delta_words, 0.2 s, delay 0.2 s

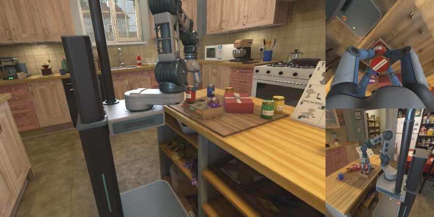R 145 216 974, 0 100 0, 91 0 42, 46, tips 0 -32 157, 32 0 157, 0 33 157, -33 0 157. Base. Camera 365, -2 32 95, 100 6 0

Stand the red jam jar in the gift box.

R down 3 away 1 tipaway 0 close 15t500515494i479500491m500476490r522500490 B500500500
